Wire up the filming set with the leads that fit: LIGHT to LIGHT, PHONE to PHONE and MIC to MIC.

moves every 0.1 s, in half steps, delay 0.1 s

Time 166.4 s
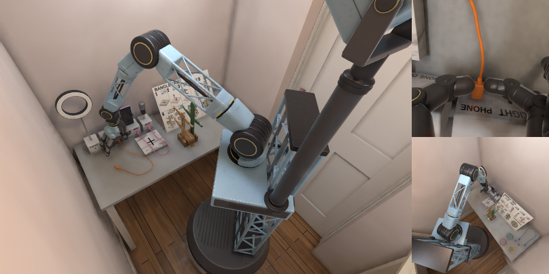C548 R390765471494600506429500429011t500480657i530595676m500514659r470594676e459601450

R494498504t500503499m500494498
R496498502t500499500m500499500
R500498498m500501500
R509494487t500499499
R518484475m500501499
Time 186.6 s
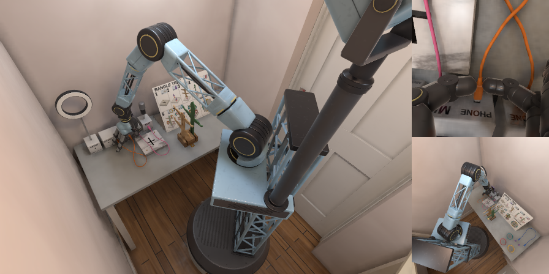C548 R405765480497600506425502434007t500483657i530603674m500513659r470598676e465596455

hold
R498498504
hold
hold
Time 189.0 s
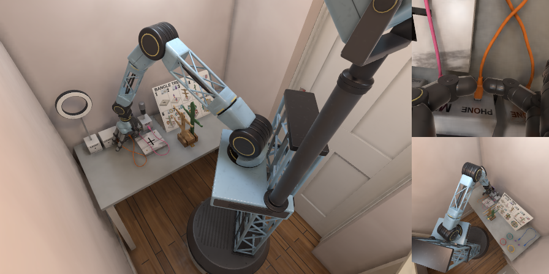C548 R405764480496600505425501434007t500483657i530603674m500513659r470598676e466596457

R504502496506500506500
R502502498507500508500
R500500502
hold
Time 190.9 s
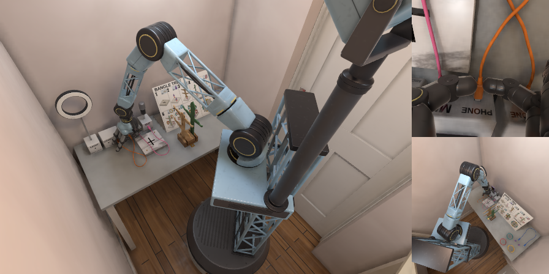C548 R405764480493599509425501434007t500483657i530603674m500513659r470598676e465595453

R500502504
R498502504
R496502506
R495502508
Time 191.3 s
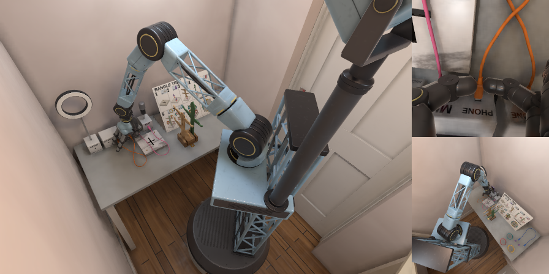C548 R406764480494600508424501434007t500483657i530603674m500513659r470598676e465595454

R502500500500500500500
hold
hold
hold
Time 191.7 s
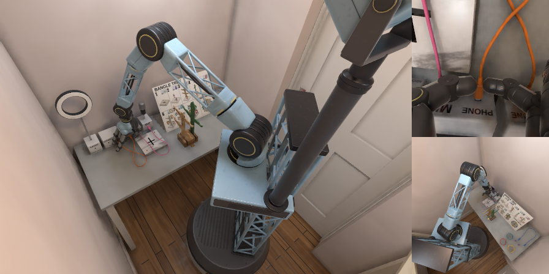C548 R406764480495600508424501435007t500483657i530603674m500513659r470598675e465595454

hold
hold
R500502502498498502500
R500500500500498500500
hold
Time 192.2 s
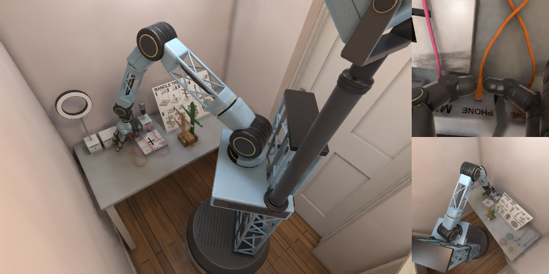C548 R406764480495600508425501434007t500483657i530603674m500513659r470598675e465596455

R498500502
R498500504500500500500
R496500506
R496500506
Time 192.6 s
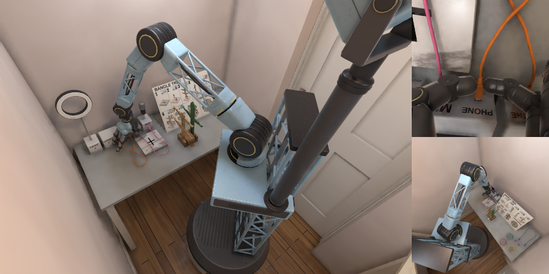C548 R405764480495600508425502434007t500484657i530603674m500513659r470598675e465596454

hold
R498500506
hold
hold
R496500506500496500500
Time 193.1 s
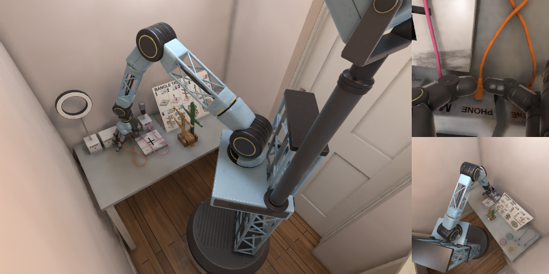C548 R405764480496600508425502434007t500484657i530603674m500513659r470598675e464596454

R496498506500492500500
R493498508500490502500
R489498509500492502500
R487500509498492502500
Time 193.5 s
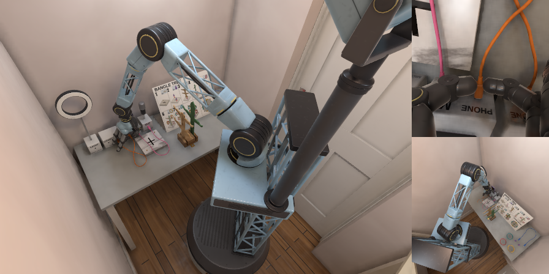C548 R405764481495600508428502430007t500483657i530603674m500513659r470598675e465596455

R487500511
R487498513
R487500511500498500500
hold
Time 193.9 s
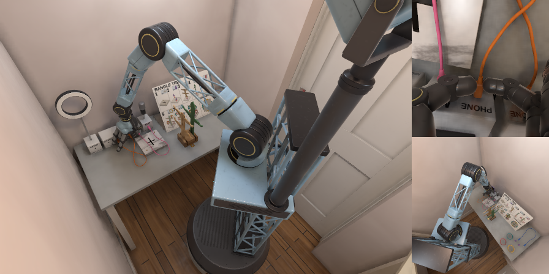C548 R405764481495600508430502429007t500483657i530603674m500513659r470598675e466596456

hold
R492500505t500509495i500504498m500484491
R494500504t500503499i500502499m500494498
R496500500t500499500i500499500m500499500
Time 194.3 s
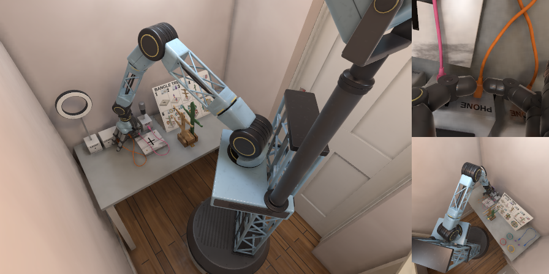C548 R404764482495600508430502428007t500483657i530604673m500513659r470598675e465597456

R500498498i500498501m500501500
R509492489
R518482477i500497502m500499499
R528462466t500498500i500501500m500502499r500503498
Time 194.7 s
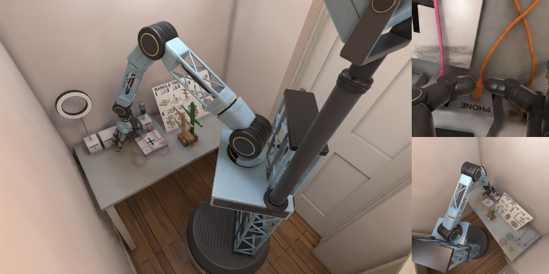C548 R405763480495600508430502428010t500482657i530603673m500515660r470598675e466595456

R532444466t500495500i500512492m500506500r500514492
R529446482500502500500t500491501i500515490m500509501r500516490
R522456501500506500500i500511492m500508501r500514490
R527458518498512498500i500512490r500510492
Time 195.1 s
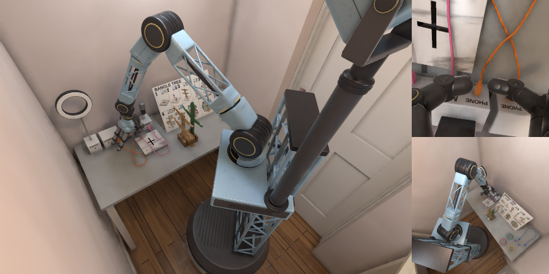C548 R411754475494599508430502428019t500478657i530610669m500520660r470610669e471585451

R539448525498516498500i500508493r500511491
R550436533498520500500i500508493
R558428536498524500500r500505496
R562424540500526498500
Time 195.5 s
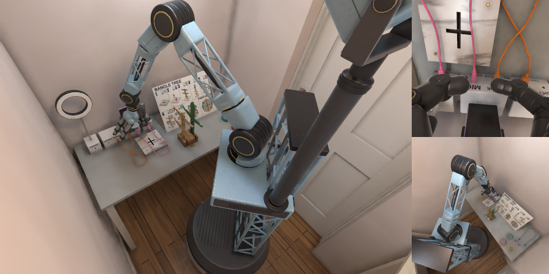C548 R419742480495600508423501437028t500473658i530622659m500524660r470622659e480575451

R562422540500526498500r500501499
R562422538498526498500i500501499
R560422540498526500500
R562422540498526500500
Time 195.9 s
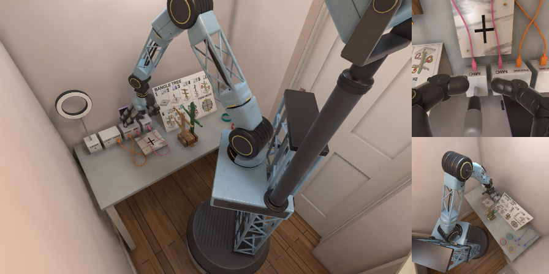C548 R434723489497600508411501455029t500472658i530624657m500525660r470624657e495563449

R562420540498526498500
R562422540498526498500
R562426540498526498500
R563434542498530498500
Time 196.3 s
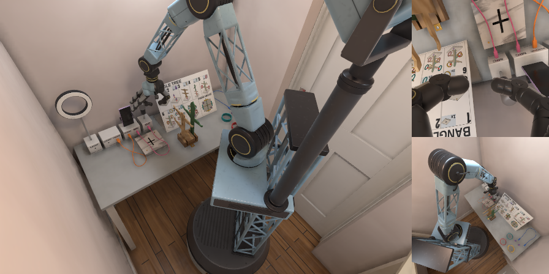C548 R447706498498600508404500474029t500472658i530624657m500525660r470624657e510553445

R569446547500534498500
R575464551500540500500
R579480551498546500500
R585492556498550500500
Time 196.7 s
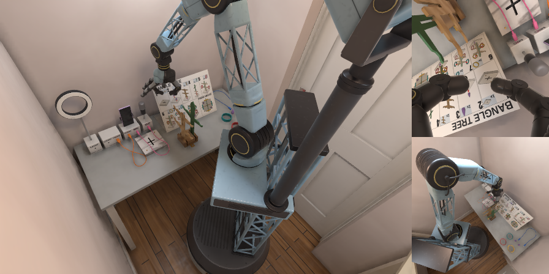C548 R463696508500600508400500501029t500472658i530625657m500525660r470624657e520547441

R586498558498552500500
R588500558498554500500
R586500558500554500500
R586500558500554498500
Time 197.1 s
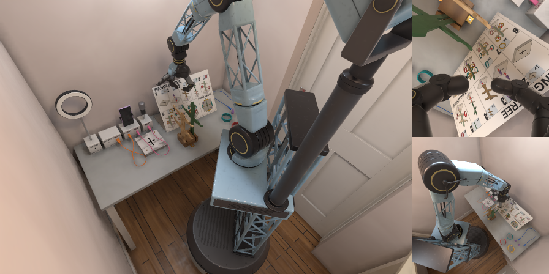C548 R480695519502600506407500536029t500472658i530625657m500525660r470624657e524546444

R587500556498552500500
R586502558500552500500
R588502558500554500500
R589500556500554500500
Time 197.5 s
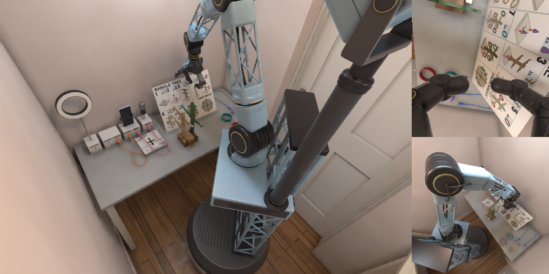C548 R499696531504600504428500570029t500472658i530625657m500525660r470624657e527548448

R588500558500552500500
R588502558500552500500
R586500558500554500500
R588500558500554500500
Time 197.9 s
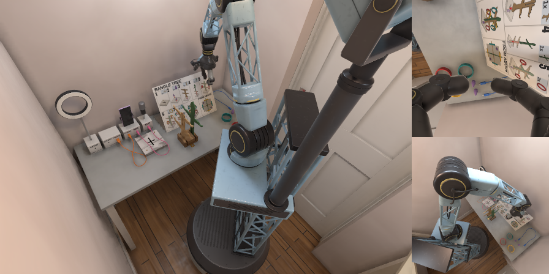C548 R518696544504600502462500593029t500472658i530625657m500525660r470624657e529551455

R588500558502552500500
R587504556502552500500
R581512551500550500500
R569528545500546500500
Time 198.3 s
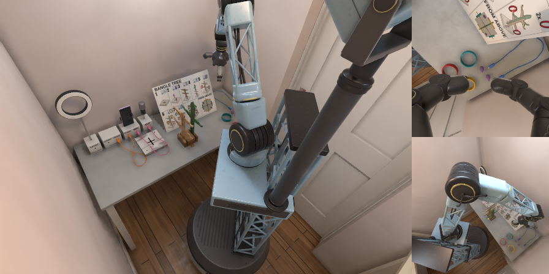C548 R540696557504600500507500600029t500472658i530625657m500525660r470624657e531555464

R558548540502544500500
R542572529502540500500
R531590520502534500500
R523600516502532500500
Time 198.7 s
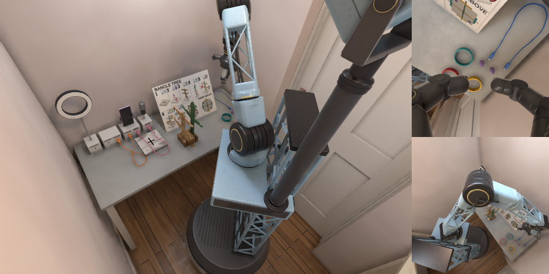C548 R551709565503600498538500592029t500473658i530625657m500525660r470624657e531564477

R519604513502532500500
R519606511502532500500
R519606511502532500500
R519606513502530500500
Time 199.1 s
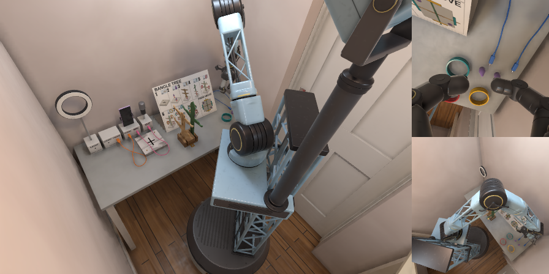C548 R556732568503600497560500580029t500473658i530625657m500525660r470624657e529578490

R517604513502530500500
R515592509502526500500
R511574509504522500500
R508550505504516500500
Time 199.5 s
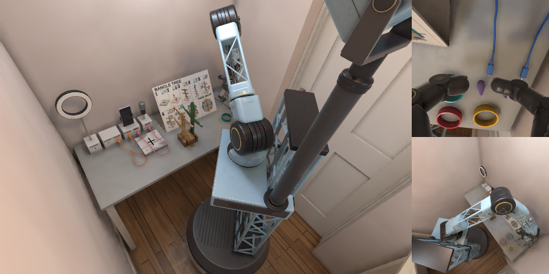C548 R560753570502600497575500566029t500473658i530625657m500525660r470624657e529593502

R506530502502510500500
R502514502
R500504500
hold
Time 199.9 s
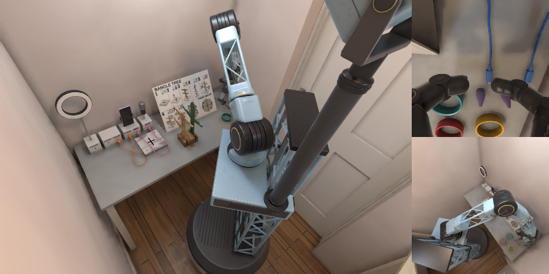C548 R561759571502600497580500560029t500473658i530625657m500525660r470624657e530599506

hold
hold
hold
R508514503500496498500
R516528505500494498500
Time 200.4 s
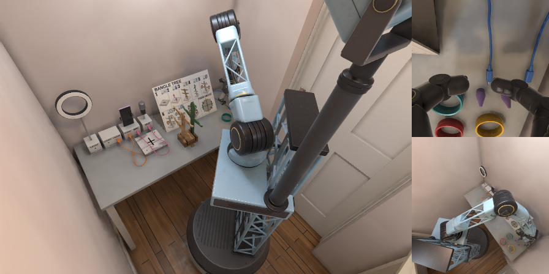C548 R561759571502600498579500561029t500473658i530625657m500525660r470624657e530599505

R520546505500494498500
R520554505500494500500
R512548503502494500500
R508536503i500499501
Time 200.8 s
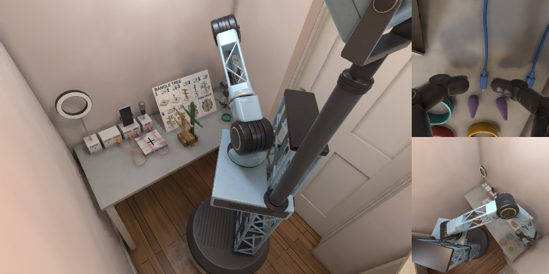C548 R564767572503600497577499564029t500473658i530624657m500525660r470621660e532606510

R506520502
R504510502r500506495
R504504502
Ri500501499r500508493
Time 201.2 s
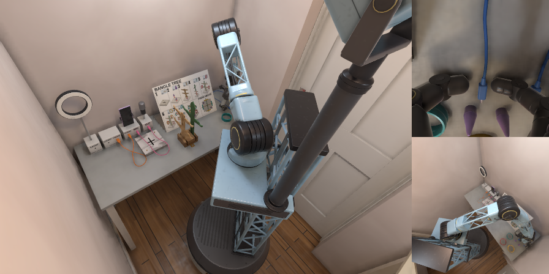C548 R564773572504600499576498565029t500473658i530623658m500525660r470619661e533609511

Rr500509492
Ri500501499r500510491
Rt500502500m500498499r500508493
Rt500505501m500495500r500506495
Rt500505500r500505496
Rm500495500
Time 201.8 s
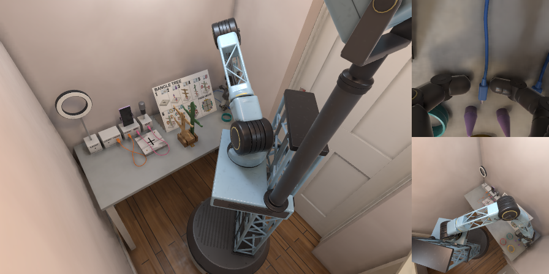C548 R564773572504600499576498565025t500474658i530624657m500523660r470620661e533609511

R506500500t500503500m500495500
Rt500503500m500495500
Rt500503500m500495500
Rt500504500m500495500
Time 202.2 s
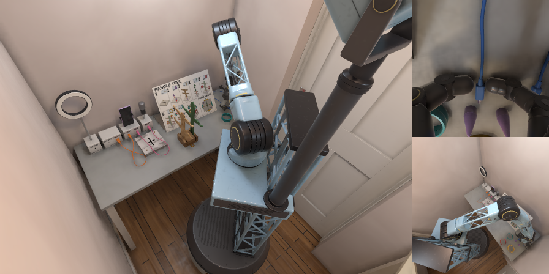C548 R564773572504600499576498565014t500479658i530624657m500516660r470619662e533609511

Rt500504500m500495500
Rt500499500m500499500
Rt500503497i500498502m500492495r500504497
Rt500508495i500494505m500485490r500500499
Rt500513493i500492506m500480487r500496503
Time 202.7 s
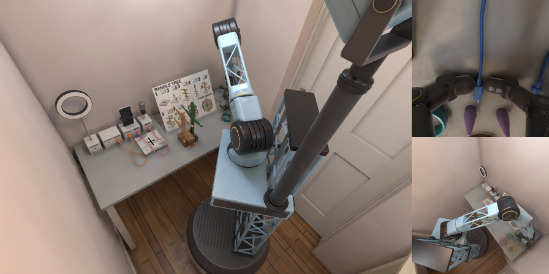C548 R564773572504600499576498566009t500480658i530624658m500513660r470619662e533609511

Ri500492506r500492506
R502500500t500510496i500492506m500485492r500492506
Rt500509496i500492505r500492505
Rt500510495i500492505m500483490r500492505
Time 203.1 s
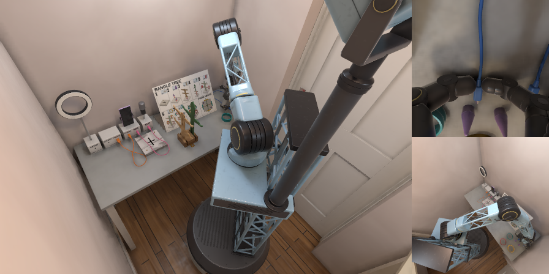C548 R565773572504600499576498565006t500482657i530616663m500512659r470615665e534609511

Rt500511494i500492505m500481488r500492505
Rt500512493i500492505m500480487r500492505
R496502498t500513493i500492505m500479487r500492505
R496494498i500492505r500492505
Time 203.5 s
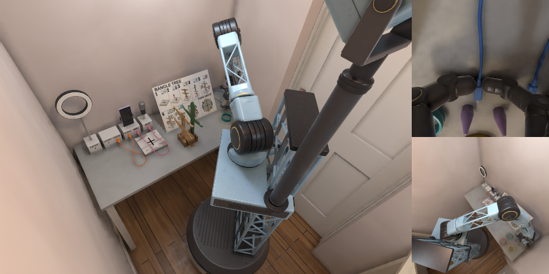C548 R565772573505600500576497565006t500482657i530612666m500512660r470610668e534609511

R494480498496502504500
R492458501496506504500i500492504r500492505
R489434511496510502500t500510495i500492504m500483490r500493504
R485412517496516502500t500507497i500493504m500486493
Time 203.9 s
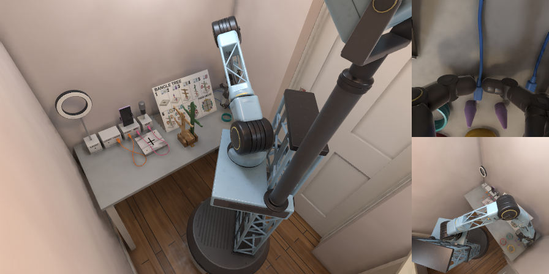C548 R564769572504600499576498564006t500483657i530605671m500512660r470604672e533606510

R483400521494522504500t500506497m500488494
R484394525494528504500t500508496i500496503m500486492
R482392529494528504500t500509495i500496502m500484491
R482392529494528506500t500510494i500497501m500482489
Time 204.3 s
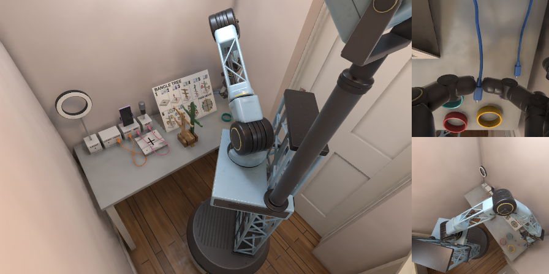C548 R561750576501600495585501553006t500482657i530597675m500512660r470598675e529596504

R484390529494530506500t500512494m500481488
R488392525494530504500t500513493m500479486
R491394519496528504500i500501500
R497394508498526504500
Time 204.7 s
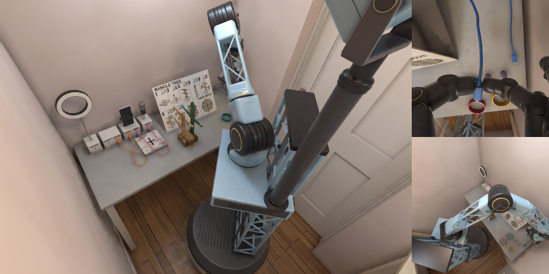C548 R558724583496600492595506530006t500483657i530594676m500512660r470598675e527589498

R508392497498524504500
R517394485498524502500
R522396477498522500500
R524396473498522500500
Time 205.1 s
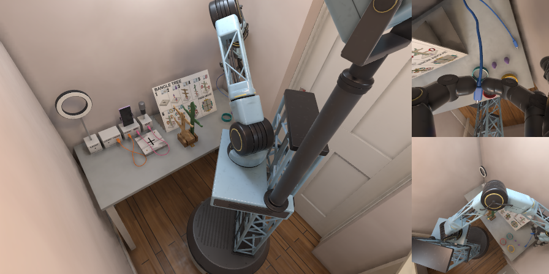C548 R558703583493599492599508513006t500483657i530595676m500512660r470598675e528579491

R526396474498522500500
R524396475498522500500
R524398475498520500500
R519404479498516500500
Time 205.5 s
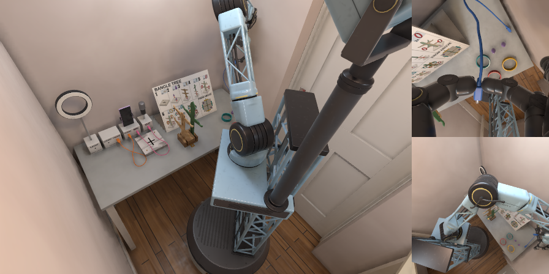C548 R564678577492599493600508494006t500483657i530595676m500512660r470598675e530568481

R515410483498512500500
R507416486
R499422486498498500500
R491422483500490500500
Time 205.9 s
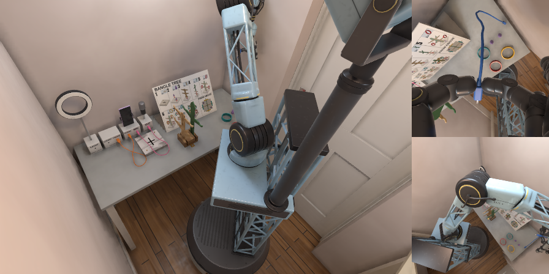C548 R567658573491599494599508485006t500483657i530595676m500512660r470598675e533560473

R483416479500484502500
R478410471498478502500t500511494i500499500m500480488
R474404466498476500500t500512493m500479487
R470400464500472500500t500513493m500479486
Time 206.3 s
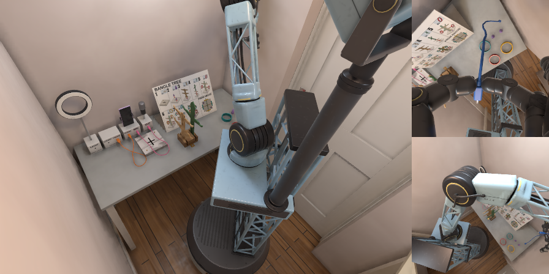C548 R565642570491599493599508493006t500483657i530595676m500512660r470598675e534554464

R469400460500470500500i500501500
R467400458498466500500
R463404458498464502500
R457416455498460502500
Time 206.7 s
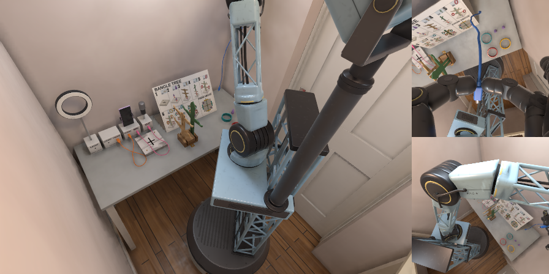C548 R557618560494599492598508518006t500483657i530595676m500512660r470598675e536547453

R453428451498458500500
R451436451500458500500
R449442451500456502500
R449448451498454502500
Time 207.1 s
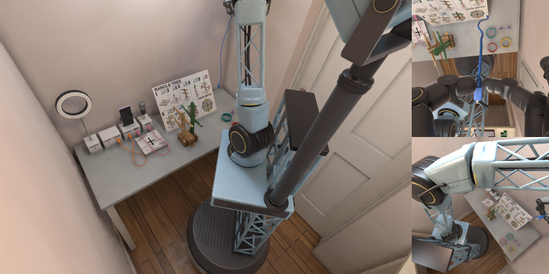C548 R549603552496599490590508543006t500483657i530595676m500512660r470598675e539542442

R447452452498456500500
R447454454498456500500
R447456454498456502500
R445458456500456502500
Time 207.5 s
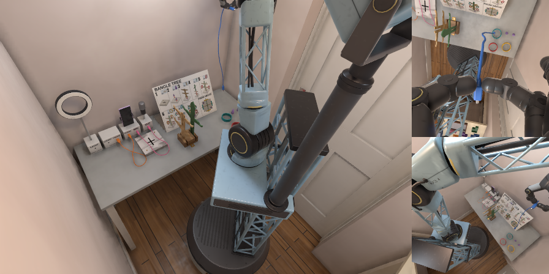C548 R538592541499599490571508570006t500483657i530595676m500512660r470598675e541539433

R443460458500456500500
R441466458500456500500
R441470458500456502500
R439470458498456502500
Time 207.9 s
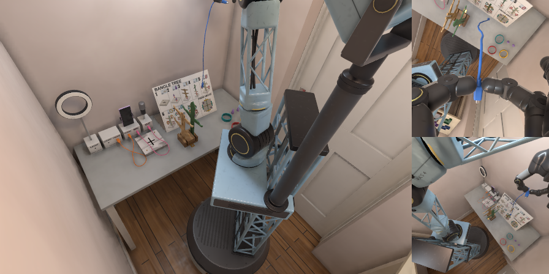C548 R524582531503599490540508591006t500483657i530595676m500512660r470598675e542537426

R436470460498456500500
R434476462500456500500
R434480460500456502500
R435482458500458502500
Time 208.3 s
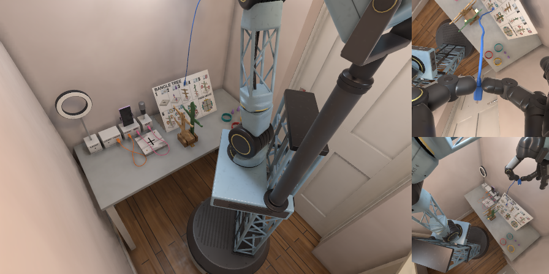C548 R510576522506599492507508599006t500483657i530595676m500512660r470598675e542536421

R430484459500456502500
R426490459500456500500
R428496459500456500500
R426502459500456502500
